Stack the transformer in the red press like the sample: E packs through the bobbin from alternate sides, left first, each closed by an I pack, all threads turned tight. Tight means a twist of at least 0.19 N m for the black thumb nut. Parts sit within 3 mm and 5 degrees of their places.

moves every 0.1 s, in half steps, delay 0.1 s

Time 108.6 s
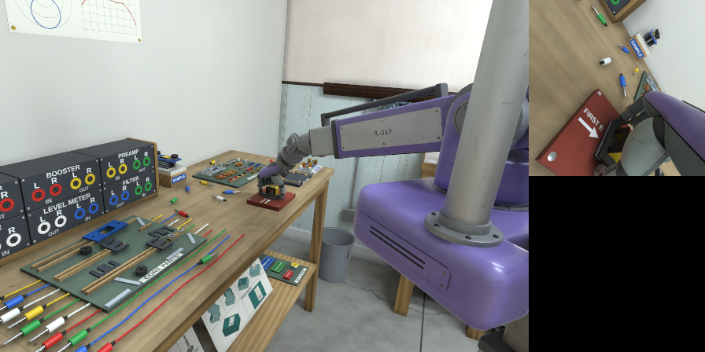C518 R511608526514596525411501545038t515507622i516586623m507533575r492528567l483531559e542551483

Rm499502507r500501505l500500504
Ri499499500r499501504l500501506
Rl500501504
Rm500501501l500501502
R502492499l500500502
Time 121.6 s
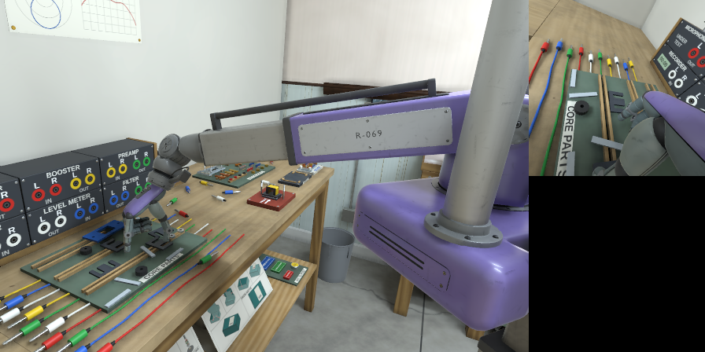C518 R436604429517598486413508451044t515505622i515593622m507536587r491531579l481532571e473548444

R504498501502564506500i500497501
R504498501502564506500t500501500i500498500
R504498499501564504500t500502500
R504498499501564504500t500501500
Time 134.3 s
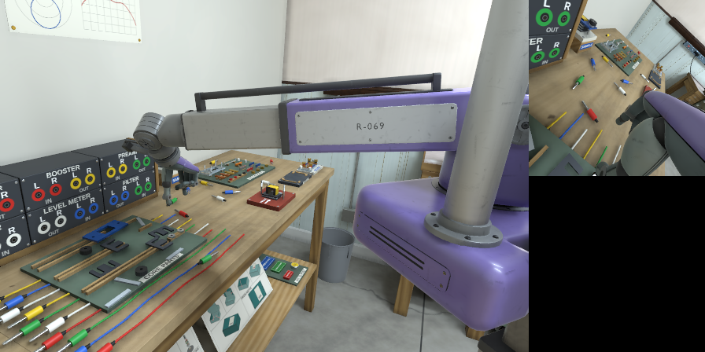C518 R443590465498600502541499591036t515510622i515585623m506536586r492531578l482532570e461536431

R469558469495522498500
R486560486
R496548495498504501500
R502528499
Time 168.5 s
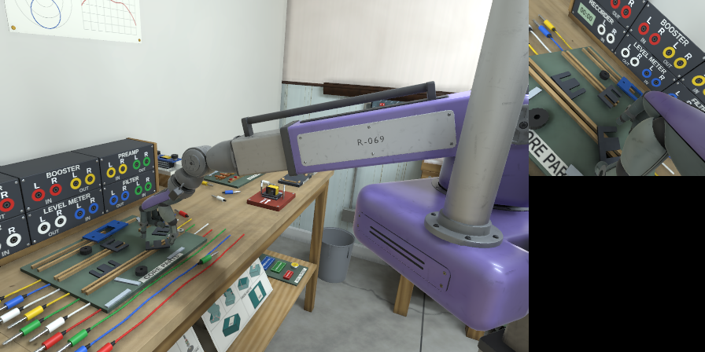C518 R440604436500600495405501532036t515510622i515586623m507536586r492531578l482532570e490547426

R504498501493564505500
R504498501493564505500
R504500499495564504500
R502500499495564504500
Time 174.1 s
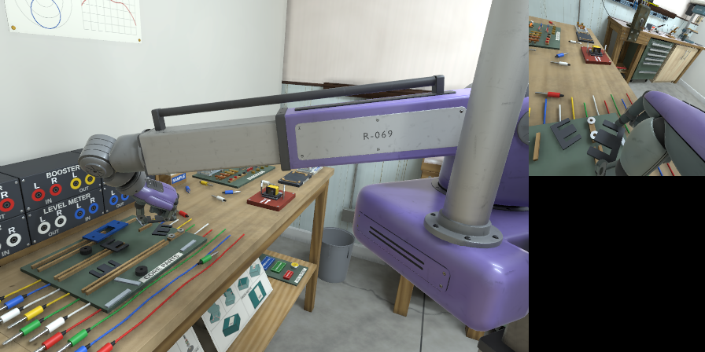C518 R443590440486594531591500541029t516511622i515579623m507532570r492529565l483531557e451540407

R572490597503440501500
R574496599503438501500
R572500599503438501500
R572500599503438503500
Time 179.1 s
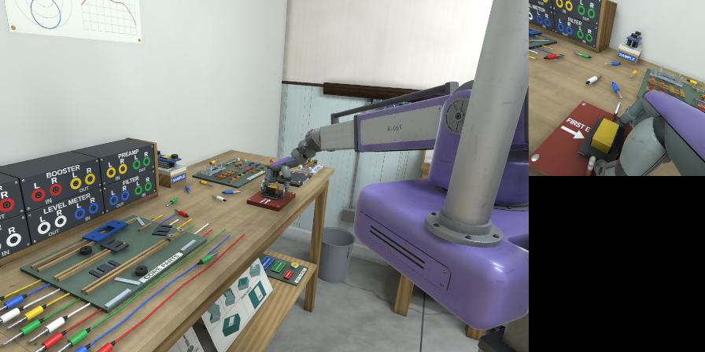C518 R513607532483592466410500543030t517511623i515579623m507532570r492529564l483531557e556555518

Rt499499500r500500499
Rt499499500i500501500r500500499
Rt499499500
Rt500499500
Rm500500504r500500503l500500502
Ri500502500m500502509r500501505l500500506
Rt499501500i500503500m500502511r500501505l500501509
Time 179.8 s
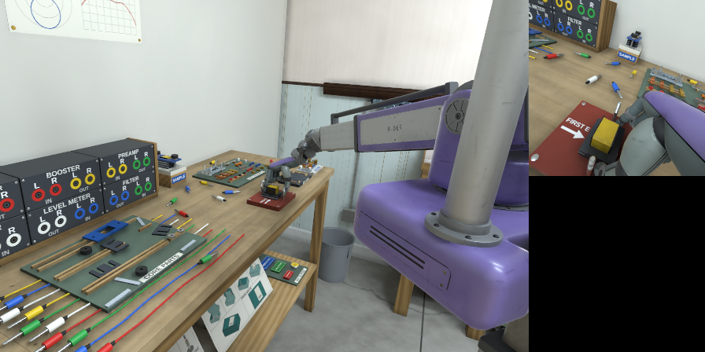C518 R513607532483592466410500543033t516508623i515581623m507532571r492529565l483531557e556555518

Ri500503500m499502510l500501506
Rt499501499i500502500m499502507r499500503
R501498497m500502504r499501503l500501502
Rm500501503r499501503l500501502
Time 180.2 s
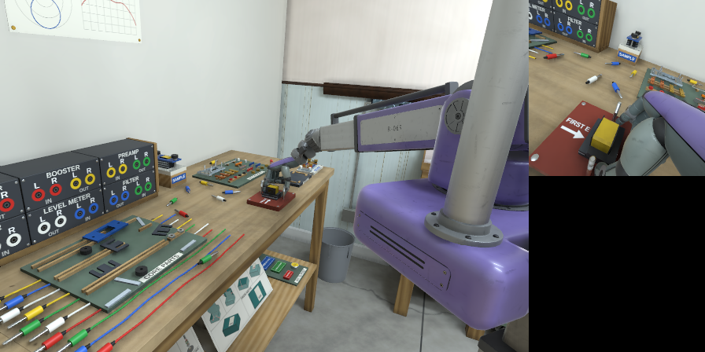C518 R513607532483592466410500543035t515509622i515585623m506534583r492530571l482531564e556555518

Rm500501502r500501503l500501502
Rr500501503l500501502
hold
Rr500500502l501500504
hold
R502488499
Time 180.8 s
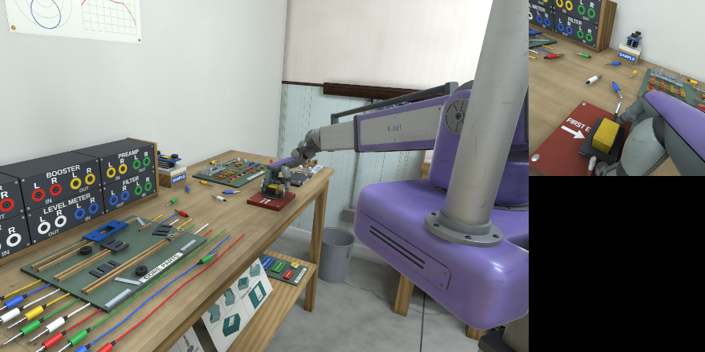C518 R513607532483592466410500543036t515509622i515585623m506536586r491531577l482532569e556555518

R503478503l500500501
R504468505
R505462507
R504460505
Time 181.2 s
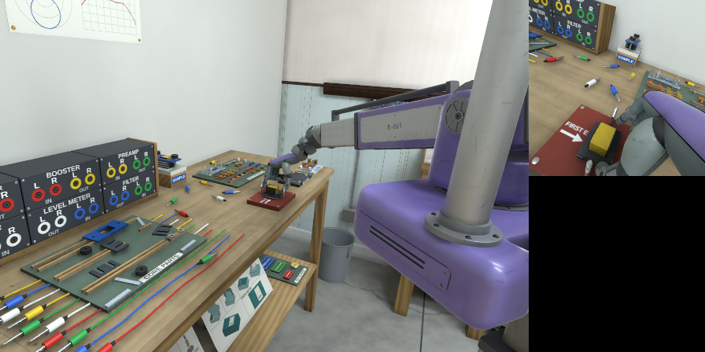C518 R514603533483592466410500543036t515509622i515585623m506536586r491531578l482532570e556552518

R503466501
R502478499
hold
Rm500501501
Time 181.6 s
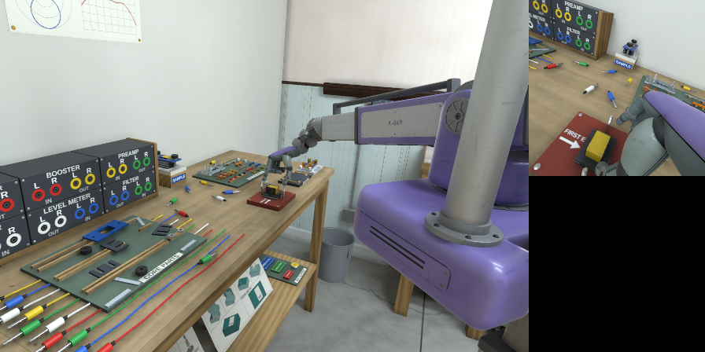C518 R514597533483592466410499543036t515509622i515585623m506536586r491531578l482532570e557547518

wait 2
Ri500501500
Rt500496501i500505499
Rt500490501i500512498
Rt500484500i500515496
Rt500485500i500513497
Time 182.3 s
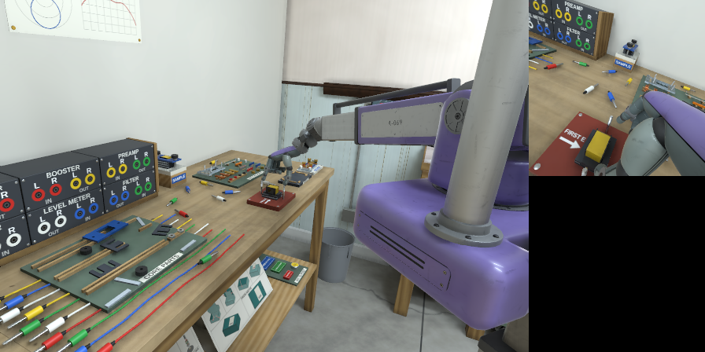C518 R514597533483592466410500543044t515505623i515591622m506537587r491531578l482532570e557547519

Rt500491499
hold
hold
hold
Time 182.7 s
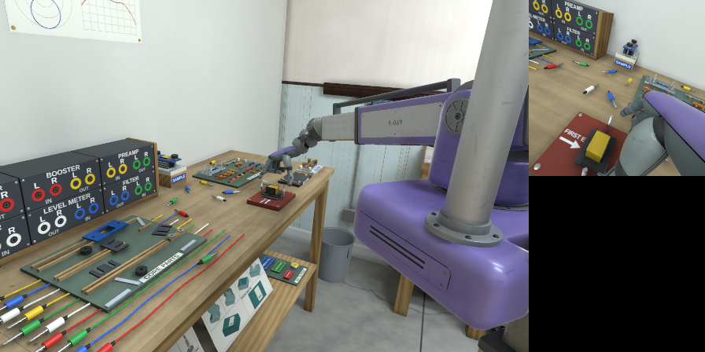C518 R514597533483592466410500543064t515491622i515603619m506537587r491531578l482532570e557547519

R495480485
R484466468502500499500t500503500i500498500
R467466440505500496500t500506500i500495501
R452478415509498495500t500509500i500493502
R445486401510498492500t500510500i500492503
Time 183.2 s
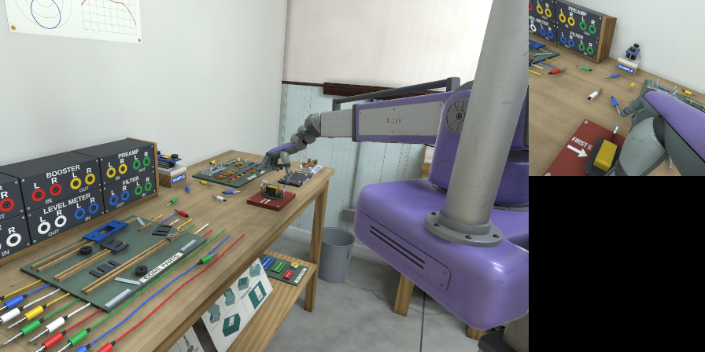C518 R510593528484593467410500543060t515494622i515601619m506537587r491531578l482532570e554542512

R443492395510498492500t500509498i500491501
R443496395510498492500t500511490i500490494
R441498396511498494500t500511487i500489488
R441498396511498494500t501509488i501490485
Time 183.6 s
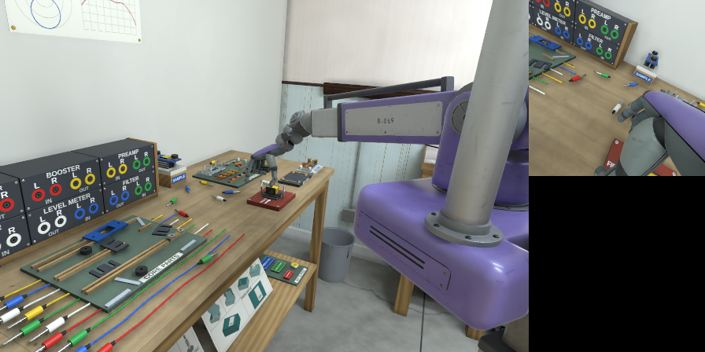C518 R499592509490596473409502542041t515507619i515589620m506537587r491531578l482532570e542539492

R443498395511498494500t501508492i501490489
R443498397511498494500t502509495i502490495
R443498397511498494500t501510497i501490499
R442498398509498495500t501510498i501490500
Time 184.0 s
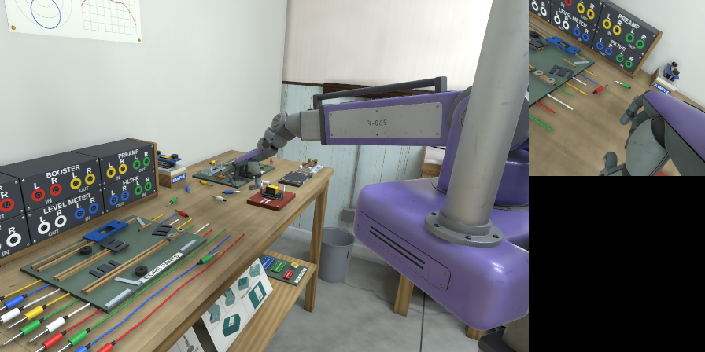C518 R487592489496598481409504541022t516519606i517575605m506537587r491531578l482532570e531537471

R442496398509498495500t501510499i501495500
R442496398509498495500i501495499
R443498395510498492500t500498500m500500499
R443500397510498492500t500502498i501490496m500498497r500499497l501500498
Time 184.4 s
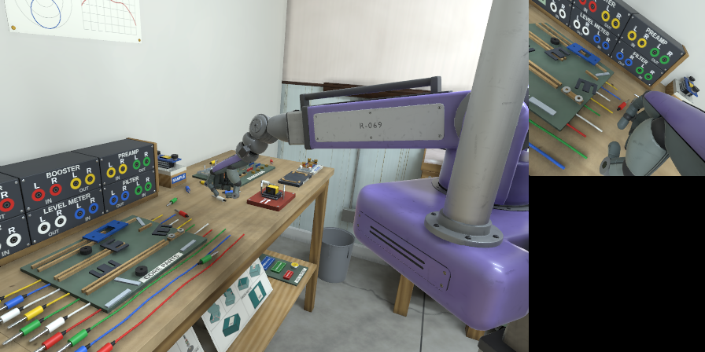C518 R474592469501599487408506540005t518531604i518567605m506537587r491531578l482532570e520536452

R444504399509498495500t500497500i500498500m500499500r499500500l500500501
R447518408509498495500t500502501m500500501r500500501
R456534420507498495500t500503500i500499500m500501501r500501500l500500501
R469552443505498496500t501509496i502491495m500499497r500499496l501500497
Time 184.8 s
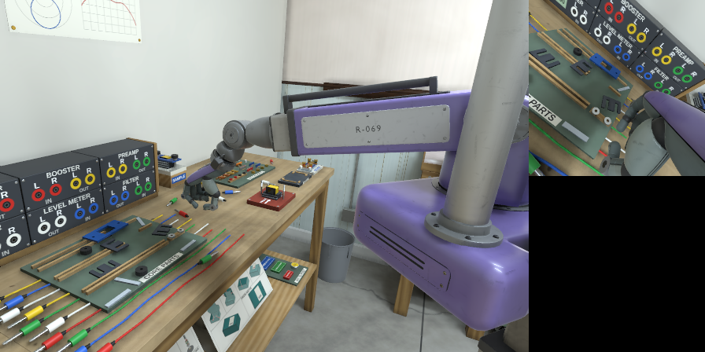C518 R463593450506600494408508539004t518530604i518562604m506536586r491531578l482532570e509536434

R481562464t500501500i500501501m500501500r500500499l501501501
R492558484i499505502m500501501r500500501
R497548492l500501502
R501528497l500500501
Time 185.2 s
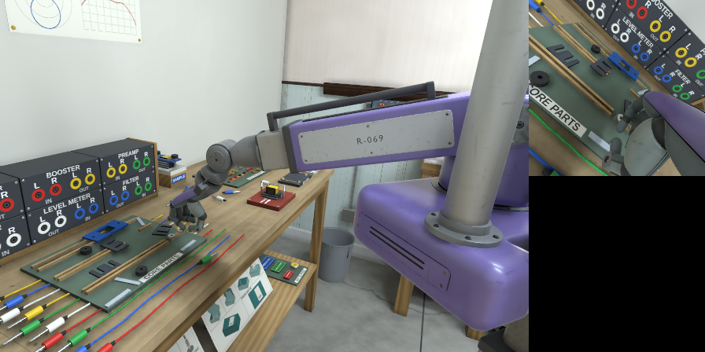C518 R457604441508600497408509539000t518534603i519561604m506536586r491531578l482532570e503545427

hold
hold
R503498501
hold
hold
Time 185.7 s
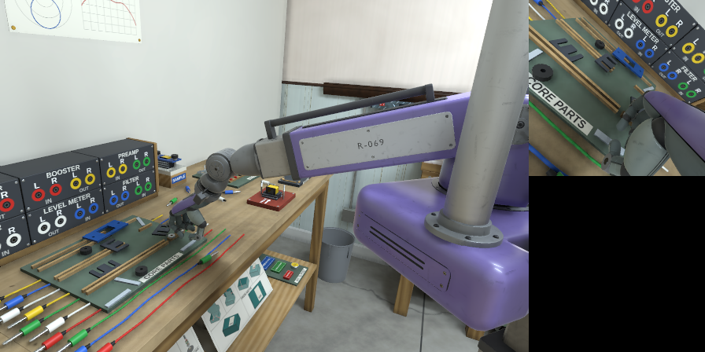C518 R457608441508600496408509539002t518533604i518563605m506537586r491531578l482532570e503548427

hold
R503498501
hold
R501498502
R501498502
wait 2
R503512501
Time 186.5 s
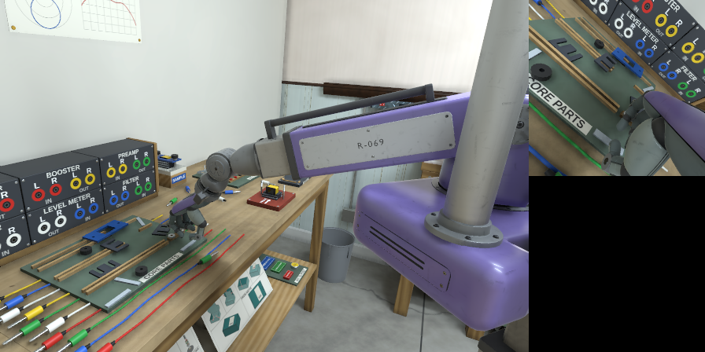C518 R457608441508600496408509539002t518533604i518563605m507537586r491531578l482532570e503548427

R504524501
R504530501
R503524501
R503514501
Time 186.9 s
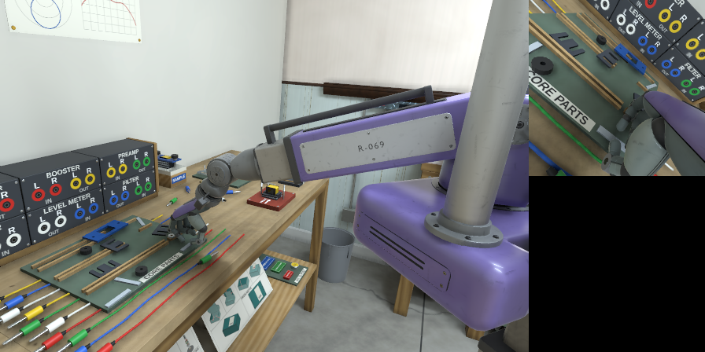C518 R458612441508600496408509539002t518533604i518563605m506537587r491531578l482532570e503551427

hold
R502502499502500499500
Rt500504500i500497500
Rt500505500i501496500
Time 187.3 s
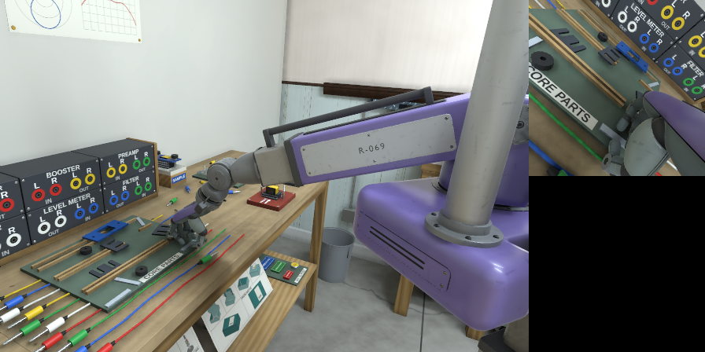C518 R458614442508600497408508539002t518533604i518563604m506537587r491531578l482532570e503553427

hold
Ri501496500
R504500501t500502500i500496500
Rt500496500i500496500
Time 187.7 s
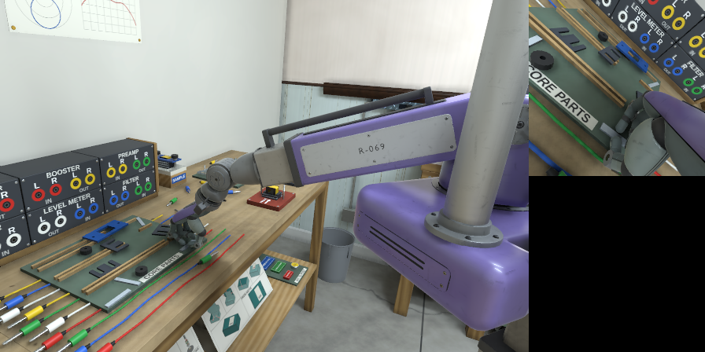C518 R457614442508600497408508539000t518537604i519559604m506537586r491531578l482532570e503553427

Rt500498500i499500500
Rt500501498i500498498m500499498r500499498l501500499
Rt500504498i500498498m500498496r500499496l501499496
Rt500504498i500497498m500498496l502499496
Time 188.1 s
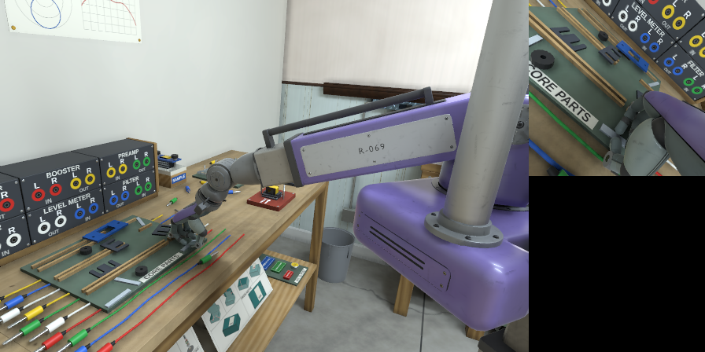C518 R458614442508600497408509539000t518536604i519556603m507537586r491531578l482532570e503553427

R502492499t500504499m500498496r500499496l502499496
R502484499m500498496r500499496l501499496
R502476499i500497499m500499496r500499496l501499496
R501472502m500499496r500499496l501500497
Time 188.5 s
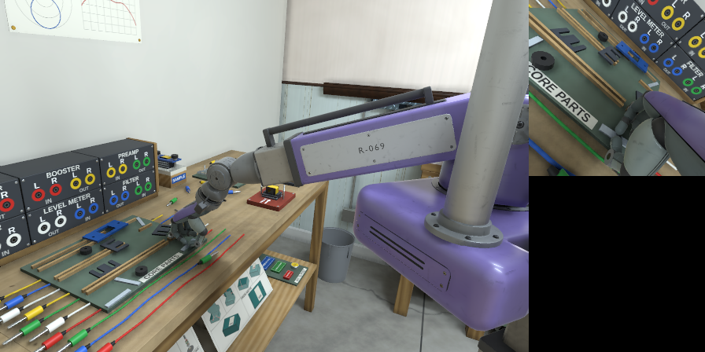C518 R458613441508600497408509539000t517538604i519556602m507534581r492530574l483531564e503552427

R501472502t501504497m500499496r500499496l501500498
R502472499t501505497i501497499m500499496r500499496l500500498
R502480499
Rm500500497r500500496l500501499
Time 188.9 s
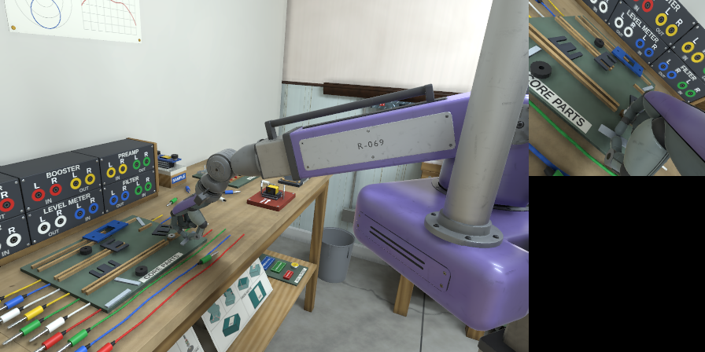C518 R458608442508600497408509539000t518538604i519556603m507533576r492529570l484530560e503548427

R501496502
hold
hold
R491498499496486501500
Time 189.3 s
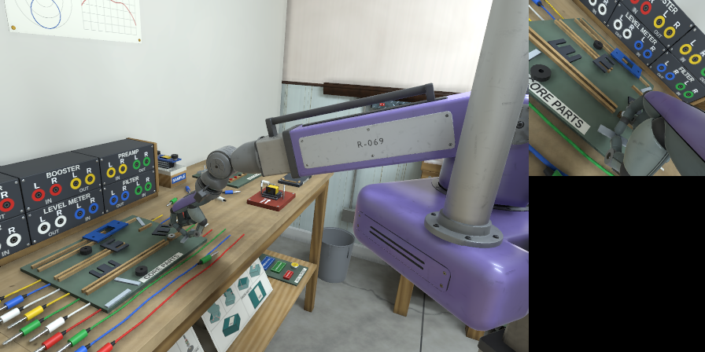C518 R458607442508600497408509539000t518538604i520556603m507533573r492529567l483531559e503547427

R480498499492472503500
R468498499488456502500
R459498498485448501500
R454498497484444502500
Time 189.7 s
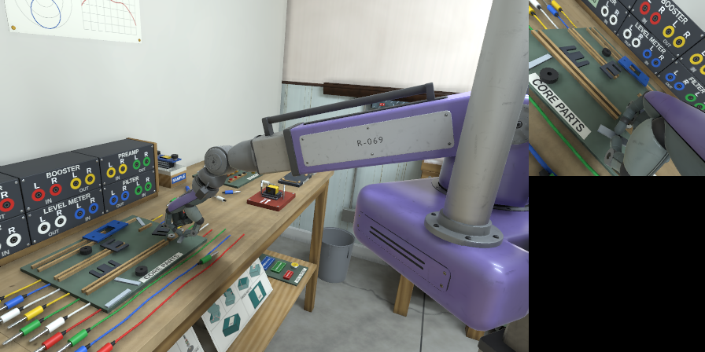C518 R454607441508600494403509523000t518538604i520556603m507533573r492529567l483531559e500547432

R454498497483444500500
R457500499483446500500
R459502498484448497500
R470510498489462498500
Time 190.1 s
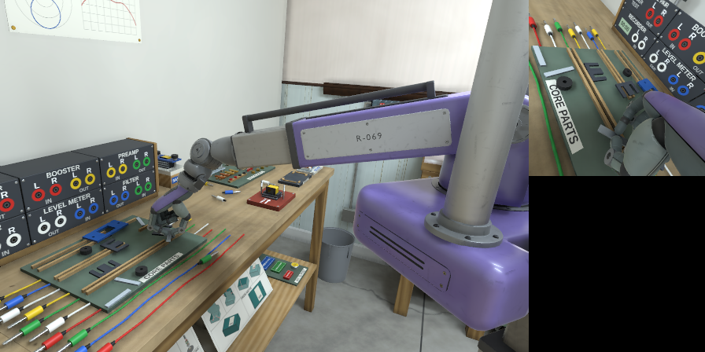C518 R445607441512599487402510485000t518538604i520556603m507533573r492529567l483531559e488548444

R483518500493478498500
R496522499
R502520499t500503498
R502512499t500501499i500499499r500500499
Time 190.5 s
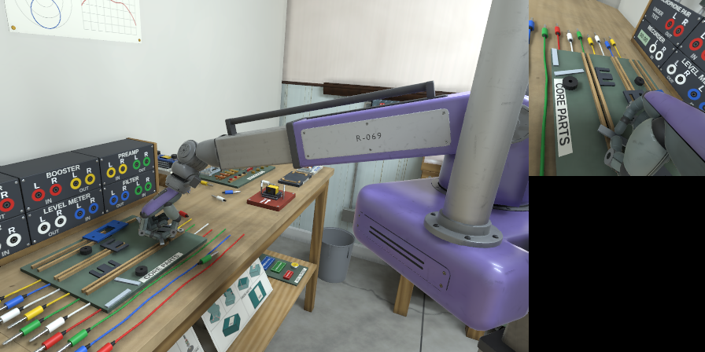C518 R441610440515598484406509466000t518538604i520556603m507533573r492529567l483531559e480552450

Rt500499500i500501500r500501500l501500500
Rr499500500l500500499
Rt500498500r500500499l499500500
Rt500496501i499505501m500501506r500500503l500500505
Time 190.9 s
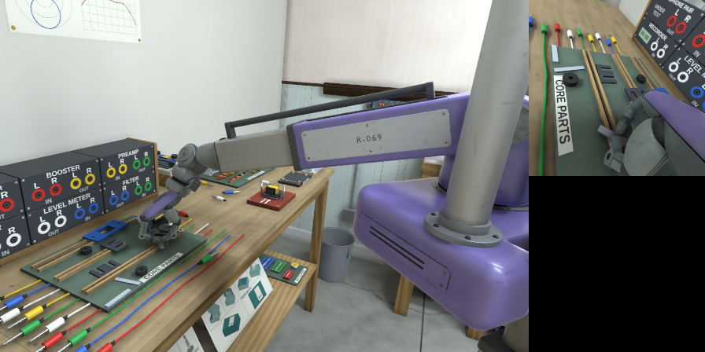C518 R441612440515598484406509466000t518537604i520556603m507533573r492529567l483531558e480554450

Rt500493502i498508502m500502508r500502505l500501505
Rt500496501m500503510r500501506l500501508
Rt500498499m499502507r500502505l500501505
Rm499501505r500501503
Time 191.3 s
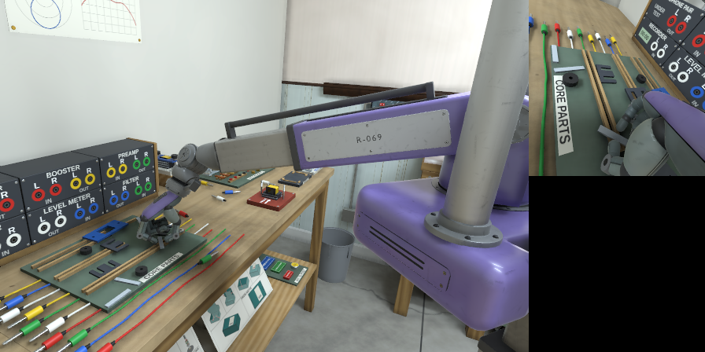C518 R441612440515598484406509467002t518531605i518563605m507535581r492530572l482531564e480554450

Rr499501503l500501502
Rm500501502l500501502
Rr500500502l500501502
Rl500500502
hold
Rl500500502
hold
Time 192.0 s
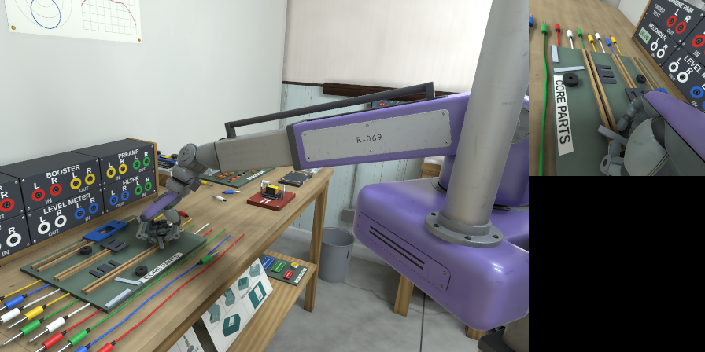C518 R441612440515598484406509467004t518531604i518564605m506536587r492531578l482532570e480554450

hold
R502484499i499500500
R502470499
R503464501
R503468501
R503480501i500500499
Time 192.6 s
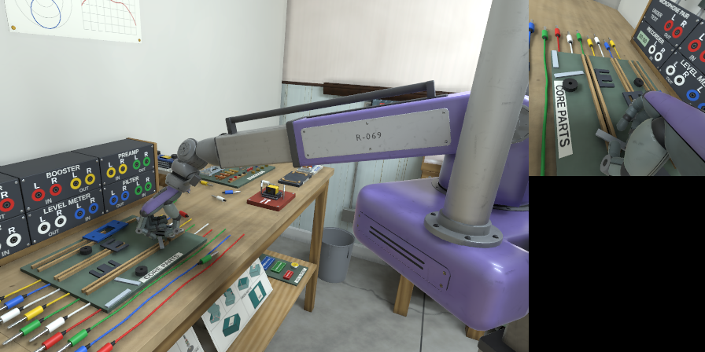C518 R441608440515598484406509467004t518531604i518564605m506536587r492531578l482533570e480550450

Ri500500499
R502498499i500499500
Ri500500501
hold
Rt500500501i500502502
Rt500494507i498509509
Rt500480515i497524514
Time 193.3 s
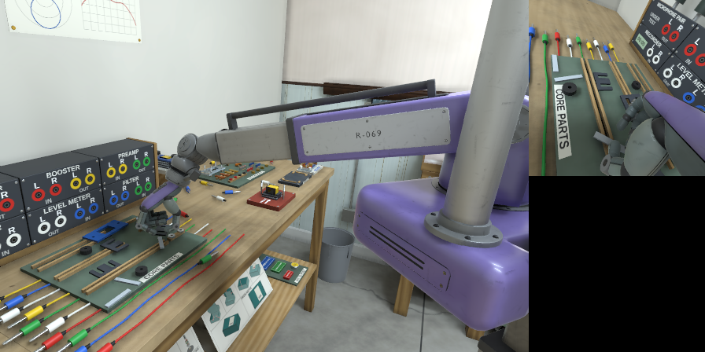C518 R441605440515598484406509467004t518531604i518565606m506536587r492531578l482533570e480548450

Rt500468516i498531511
Rt498471510i499526504
Rt498479503
Rt498489500i500507498
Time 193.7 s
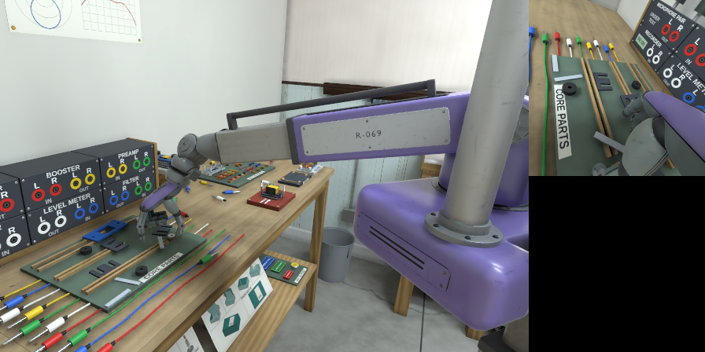C518 R441605440515598484406509467050t517501622i515597620m506536587r492531578l482533570e480548450

Rt500494500
Rt499498500
R502496499501508502500t499505500i500498501
R503492501503524501500t499509500i500494502
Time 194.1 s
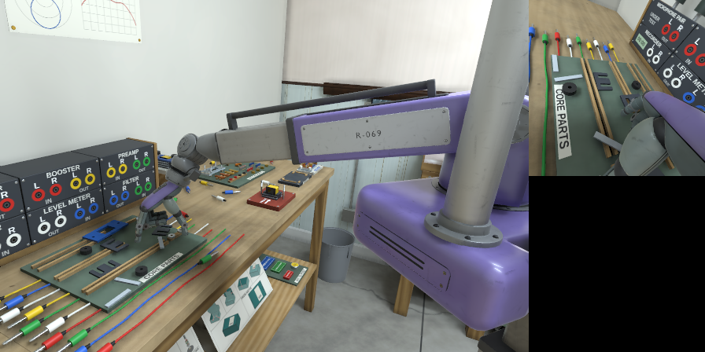C518 R441605440515598484406509467064t516490622i515603618m506536587r492531578l482533570e480548450

R504490501505540502500t500511500i500491503
R504492501506554504500t500510500i500492502
R504496499508560505500t500510500i500493502
R504498499508564505500t500504500i500493502
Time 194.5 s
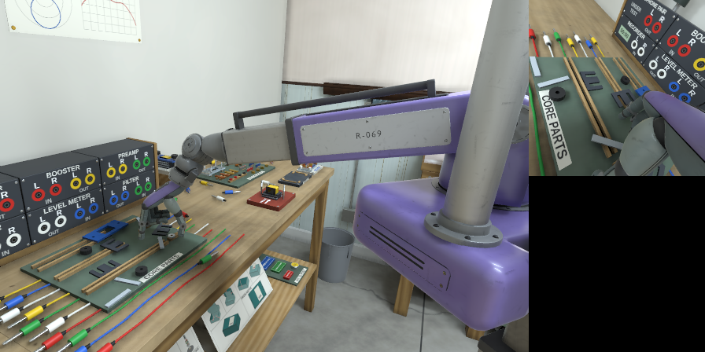C518 R441604441510598484401509490048t515502622i515595621m506536587r492531578l482533570e485547445

R503498497510564505500t500502500i500493502
R504498499510564503500i500497501
R501498497511564500500t500501500i500497501
R501498497511564500500t500502500
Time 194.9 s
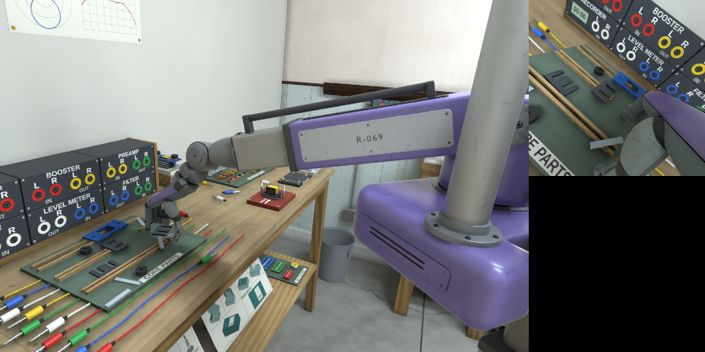C518 R441604440501599487406506533040t515507622i515587623m506536587r492531578l482533570e491547432

R501498497511564500500
R502498499510564498500i500495501
R500498500509564497500t500508499i500489500m500499497r500499497l501499498
R500498500509566495500t499500500i500501500m500500501r499500500l500500501
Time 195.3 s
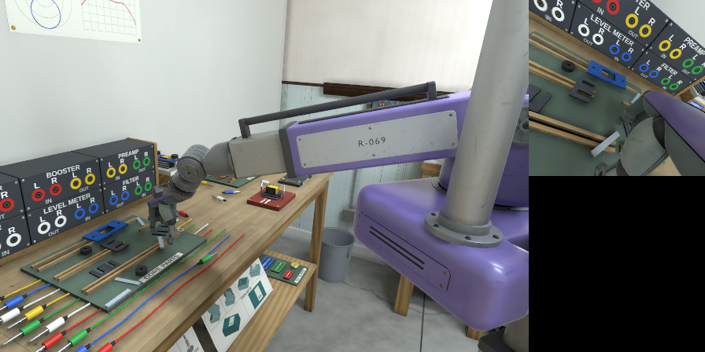C518 R441604440498600493429503570036t515509622i516584623m506536587r492531578l482533570e488547420

R500498500509558495500t500499500m500500501
R500498500507546495500t500497500r500500501
R500498500505530496500
hold
